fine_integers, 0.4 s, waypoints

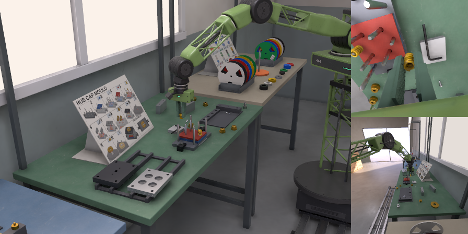R 1130 42 98, 1 0 -100, 57 -82 0, 16. Base. Camera 1905 1583 788, -40 -84 -37, -90 44 -2
112992,4243,9763,29965,9323,67,1568,0,0,0

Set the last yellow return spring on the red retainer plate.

112914,7718,8277,30001,9341,120,680,-7,-1,-4
